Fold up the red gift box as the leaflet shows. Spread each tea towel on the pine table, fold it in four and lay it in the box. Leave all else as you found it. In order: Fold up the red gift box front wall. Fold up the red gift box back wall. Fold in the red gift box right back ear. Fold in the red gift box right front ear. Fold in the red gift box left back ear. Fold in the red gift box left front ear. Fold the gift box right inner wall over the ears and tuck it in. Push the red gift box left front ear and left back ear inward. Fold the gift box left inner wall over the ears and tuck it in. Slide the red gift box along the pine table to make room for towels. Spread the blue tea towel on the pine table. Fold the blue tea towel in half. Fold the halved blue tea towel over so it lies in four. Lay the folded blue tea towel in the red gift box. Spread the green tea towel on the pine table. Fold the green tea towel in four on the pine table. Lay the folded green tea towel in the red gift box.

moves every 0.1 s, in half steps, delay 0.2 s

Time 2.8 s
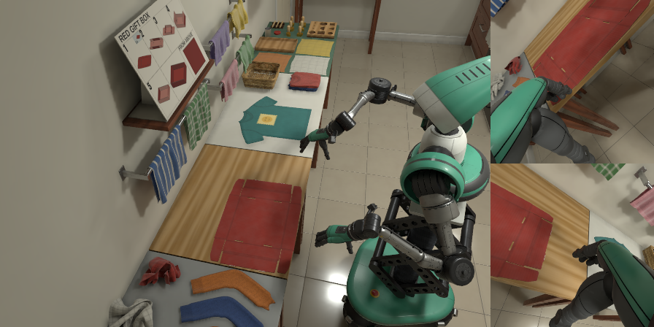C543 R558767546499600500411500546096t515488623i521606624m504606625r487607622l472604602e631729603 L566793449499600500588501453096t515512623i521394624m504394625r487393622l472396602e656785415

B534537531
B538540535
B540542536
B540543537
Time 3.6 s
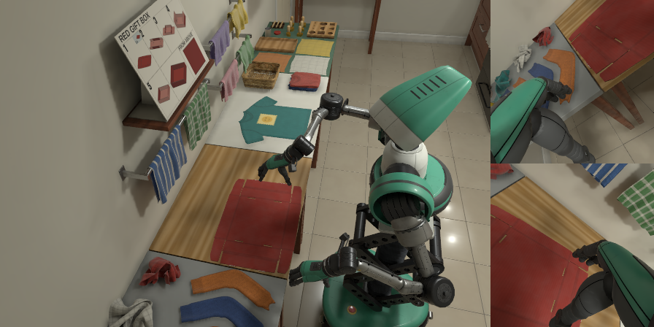C543 R510768505500600500404500528096t515488623i521606624m504606625r487607622l472604602e573729576 L537794411500600501596500471096t515512623i521394624m504394625r487393622l472396602e633785396

B519520517
B511512510
hold
hold
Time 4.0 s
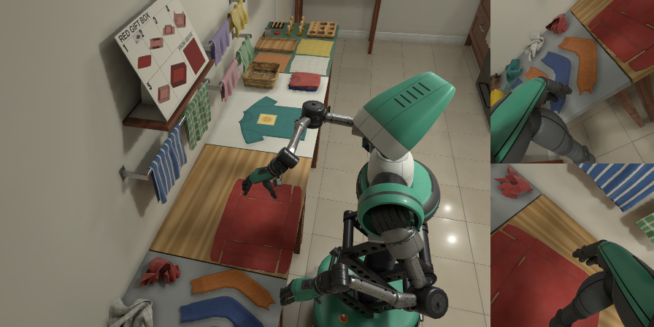C543 R499768492501600500403500523096t515488623i521606624m504606625r487607622l472604602e558729566 L530795399500600501597500476096t515512623i521394624m504394625r487393622l472396602e628785390

hold
hold
hold
R498500499
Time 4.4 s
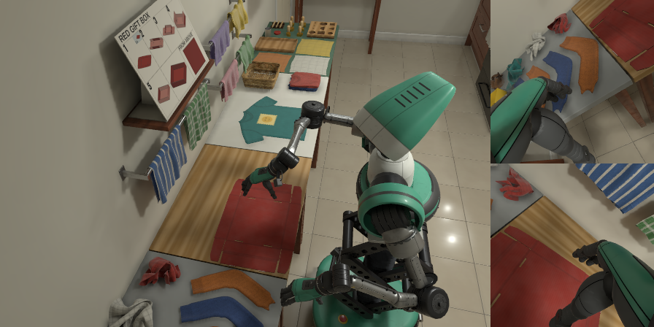C543 R500768492500600500403500523096t515488623i521606624m504606625r487607622l472604602e558729566 L531794400500600501597500476096t515512623i521394624m504394625r487393622l472396602e628785389

hold
hold
hold
R501504496496500499500
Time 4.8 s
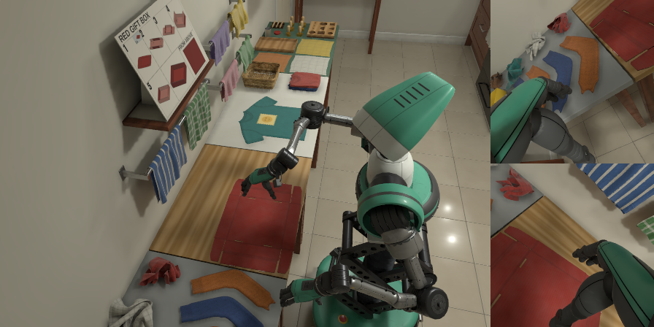C543 R500768492500600500403500523096t515488623i521606624m504606625r487607622l472604602e558729566 L531794400500600501597500476096t515512623i521394624m504394625r487393622l472396602e628785389

R502508488490502497500
R505514481482504493500e502504504
R509520474474506491500e502502504
R511524465465510486500e504506508
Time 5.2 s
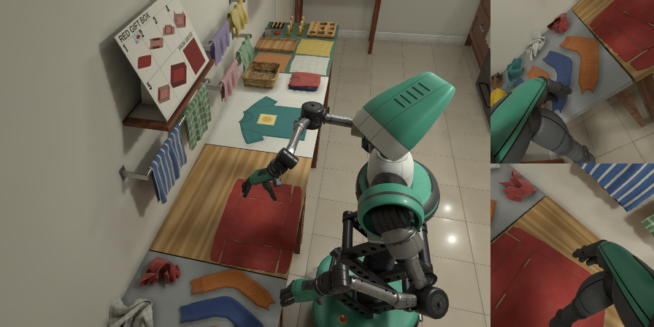C543 R500770490503600493403504524096t515488623i521606624m504606625r487607622l472604602e558730566 L531794400500600501597500476096t515512623i521394624m504394625r487393622l472396602e628785389

R515526458456514481500e505512512
R518522450447518476500e505514512
R519518443439524473500e507516516
R522510437432530466500e507518514
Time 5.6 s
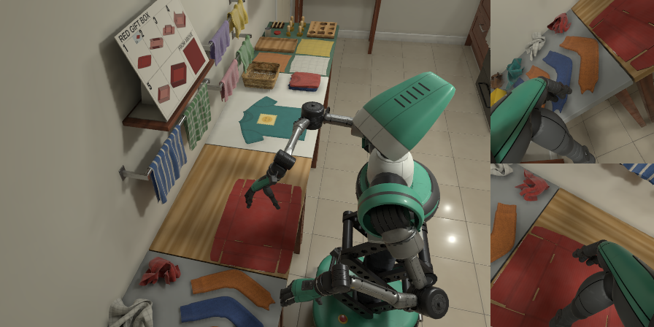C543 R504774480514592462408526529096t515488623i521606624m504606625r487607622l472604602e559732568 L531794400500600501597500476096t515512623i521394624m504394625r487393622l472396602e628785390

R520498436425538458500e510520519
R516480435419544450500e510522516
R507466438413548442500e511526517
R497446445408552435500e513526519
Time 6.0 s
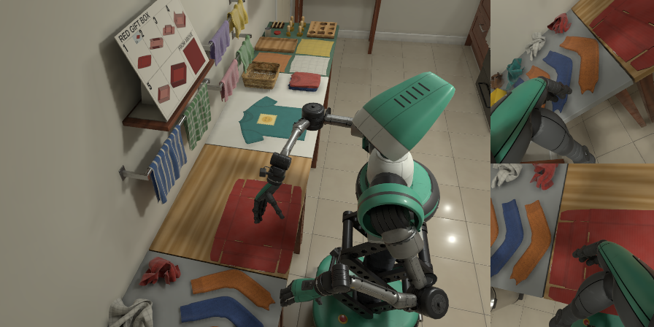C543 R508773464520554418430566527096t515488623i521606624m504606625r487607622l472604602e560736571 L531794400500600501597500476096t515512623i521394624m504394625r487393622l472396602e628785389

R484430457404556427500e513528519
R468414473399558418500e513530516
R449404496396558412500e512534513
R432404519396558410500e514536509
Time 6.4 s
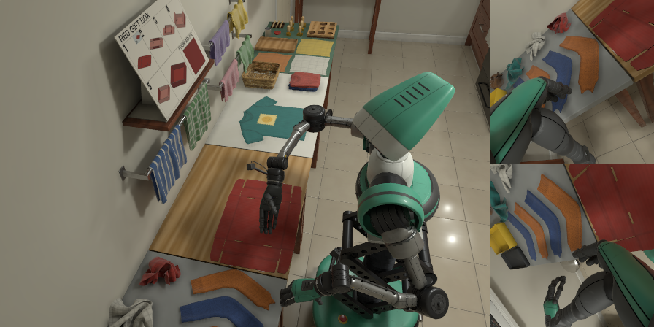C543 R504756454492485401480597487096t515488623i521606624m504606625r487607622l472604602e562741575 L531794400500600501597500476096t515512623i521394624m504394625r487393622l472396602e628785389

R421416544396558407500e514538509
R412436567396556407500e513538506
R409468586397556405500e513540503
R412500598401556403500
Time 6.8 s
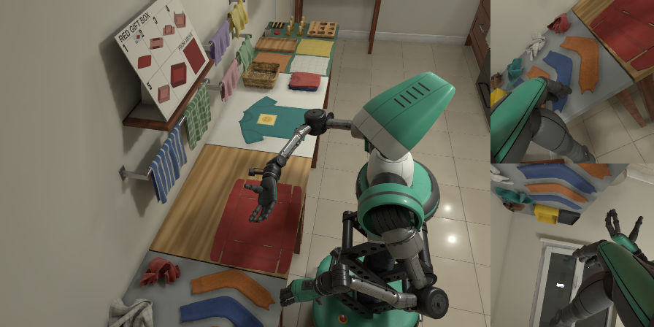C543 R486737463432451445519560423096t515488623i521606624m504606625r487607622l472604602e565748576 L531794400500600501597500476096t515512623i521394624m504394625r487393622l472396602e628785389

R422534605404556403500
R436564611408558404500
R454590613411560404500
R474606612415562405500
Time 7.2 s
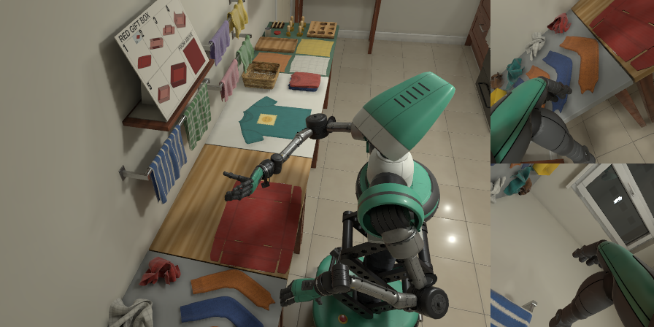C543 R467745486400498502498487401096t515488623i521606624m504606625r487607622l472604602e567754577 L531794400500600501597500476096t515512623i521394624m504394625r487393622l472396602e628785390

R495610605423564409500e513520506
R516604599430564415500e511508509
R531592594439564423500e511504512
R539576588447564432500e509500511
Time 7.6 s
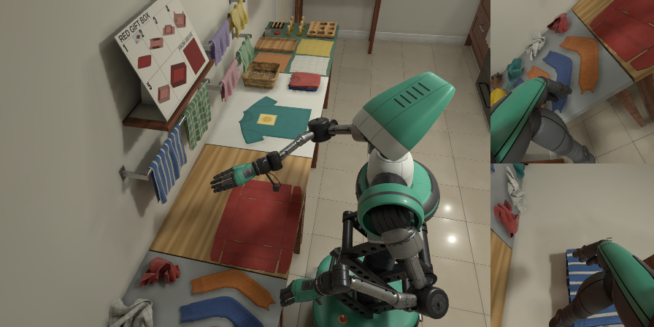C543 R466770509430567523438459433096t515488623i521606624m504606625r487607622l472604602e570759578 L531794400500600501597500476096t515512623i521394624m504394625r487393622l472396602e628785390

R546560578455562439500e507498511
R549544570463558445500e507494511
R549532562469554450500e504494511
R546520554475550458500e502490510
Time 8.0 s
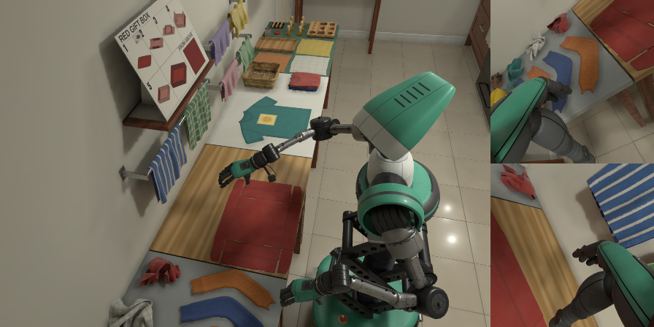C543 R477785526478596515404481480096t515488623i521606624m504606625r487607622l472604602e573759581 L531794400500600501597500476096t515512623i521394624m504394625r487393622l472396602e628785390

R544514545480544465500e504492508
R537504537485536471500e502492507
R531502529488528477500e502494504
R522502521491522482500e500496503
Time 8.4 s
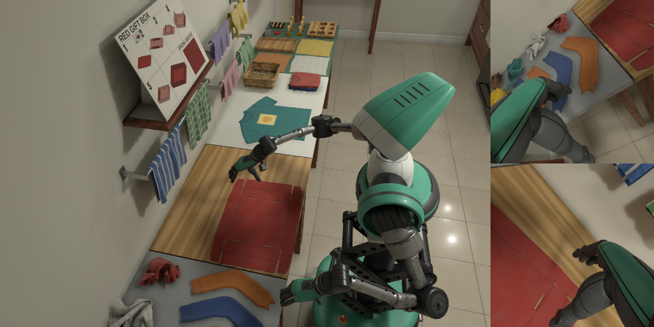C543 R487789535507600501401507512096t515488623i521606624m504606625r487607622l472604602e574758584 L531794400500600501597500476096t515512623i521394624m504394625r487393622l472396602e628785390

R515500513495514488500
R510500506498506493500
R503498503
hold
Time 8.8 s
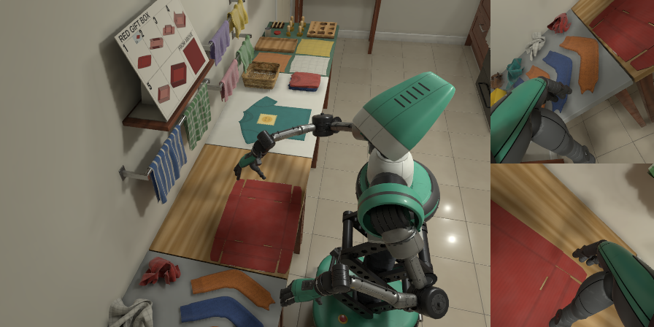C543 R491789538517599496404517523096t515488623i521606624m504606625r487607622l472604602e574757584 L531794400500600501597500476096t515512623i521394624m504394625r487393622l472396602e628785390

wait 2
Ri499500500m500496500
Ri498500500m500476497r500484501l500495503
Ri496500500m501449480r500456492l502471507
Ri495500500m502445456r502438465l507442492
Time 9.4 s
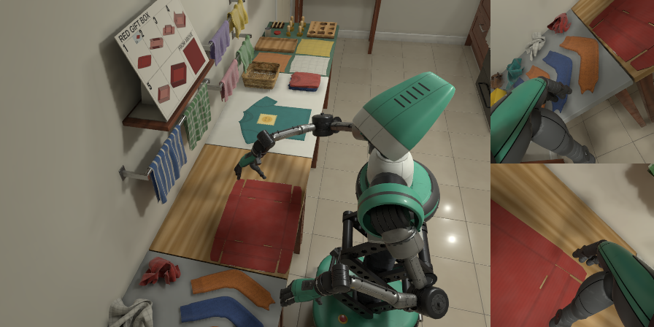C543 R491789538517599496404517523096t515488623i520606624m504599625r487604622l472604603e574757584 L531794400500600501597500476096t515512623i521394624m504394625r487393622l472396602e628785390

Rm502465456r503451448l507441463
Rm501487473r502477458l504465452
Rr501496480l501492466
Rm500499495l500501489
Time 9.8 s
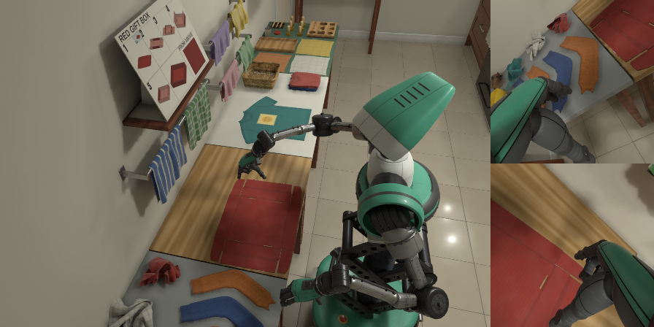C543 R491789538517599496404517523072t515488623i515604624m506545579r490540575l478537574e574757584 L531794400500600501597500476096t515512623i521394624m504394625r487393622l472396602e628785390

Rt500501500i500498500r500501495l500501496 Lt500499500i500501500m500502500r500502500l500501501
R497502500t500507501i500493501 L494500513500506500500t500493501i500507501m500507500r500507500l500505503
R494504500t500512501i500488500 L484500531500512500500t500489501i500512501m500512500r500512500l500508504
R492508501t500514500i500492499 L476500550500518500500t500492501i500512501m500512500r500512500l501508504
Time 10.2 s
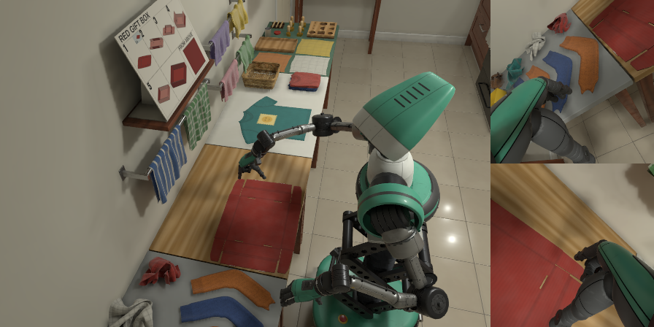C543 R490789538517599496404517523066t515490623i515598626m506544575r490540567l478539560e574757584 L530794401500600501597500474096t515510624i521397625m504396625r488396622l472397603e627785389

R489510501t500513495 L473500566500524500500t500494500i500505500m500505500r500505500l501507503
R484512500t500512488i500494490 L474500577500528500500r500504500l500502501
R483512501t500512484i500489483 L472500583500530500500t500489501i500504500m500502500l500502501
R483512501t500508489i500489484 L468500585502530501500t500498500i500501500m500501500r500501500
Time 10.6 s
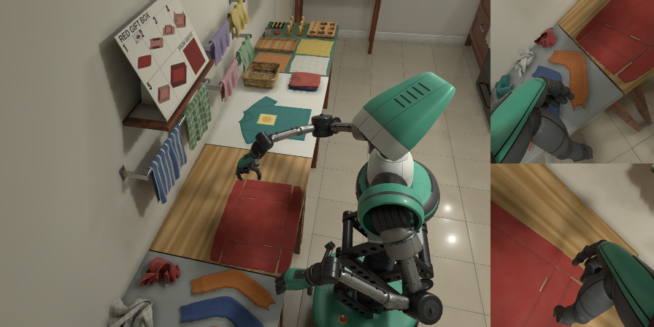C543 R488791538517598496404517523043t515508620i515588624m506544575r490540566l478539560e573758583 L525794414500600500591500459079t515500624i521407625m504406625r488406622l473406607e618784384

R484512500t500505493i500497493 L468500585502530501500t500493500i500503500m500502500r500501500
R484512500t500500499 L468500585502532501500t500502500i500499500m500502500
R485512503500502500500t500508499i501493499m500500498r500500498l501500499 L466500584502532501500t500502500
R485514503t500501499i500497498m500499500r500500499l501500500 L464500583502532501500
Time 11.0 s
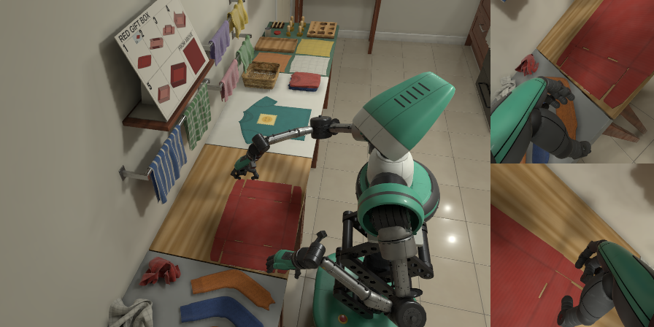C543 R485794538517598496404517523031t516516608i515579610m506544575r490540566l478539560e572758580 L518795431501600500580499439070t515494625i521410625m504408625r488408622l472407608e602782378

R484514500t500507499i501493498m500499499r500500499l500500499 L466502581502530501500
R484514500t501498499i500502499m500500501r500500501l500500501 L466506581502528501500e418498517
R484512500 L466510581502524501500i500501500e423508532
R484512500 L466516581504522501500e431516544
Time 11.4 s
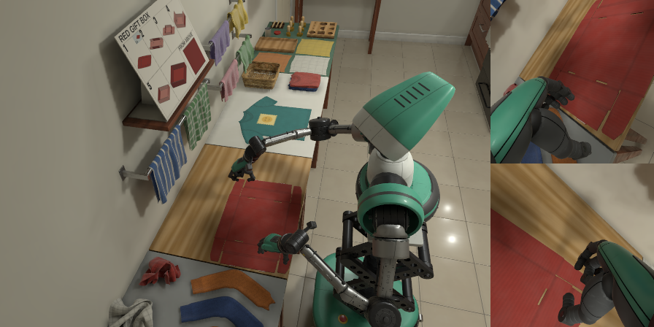C543 R481797538517598496404518523022t516521607i516573608m506543574r490540565l479539559e570759578 L511796448501600499564499424073t515497625i521409626m504409625r488408622l472407608e583779377

R484512500t500498500 L467522579504522501500e441520552
R485512503 L467530579502524501500e445522559
R485512503 L467534579502524501500
R484512500 L466540578503522503500
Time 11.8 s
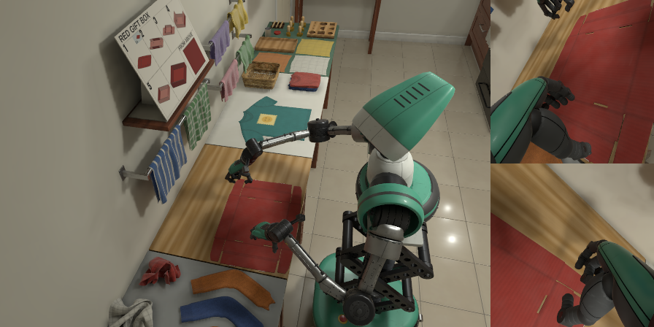C543 R478800539517598496404518523027t517518607i516576607m506544574r490540566l479539560e568759576 L504801464501600499551499414073t515497625i521410626m504409625r488408622l472407608e569782388

R484512500 L466544578503522503500
R486510501 L469542571502522501500
R487510500 L473538563502520501500
R490508499 L479532550502514501500
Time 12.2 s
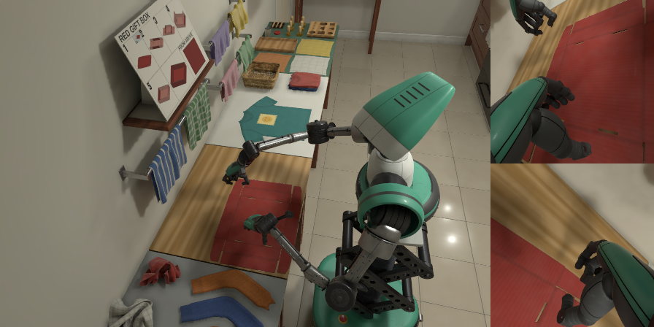C543 R474803539517598496404518523028t517517607i516576607m506544574r490540566l479539560e567759573 L497810479501600499536499407073t515497625i521410626m504409625r488408622l472407608e560785401

R493506499 L485524537502510501500
L490514521502506501500
L497504510
R500498500
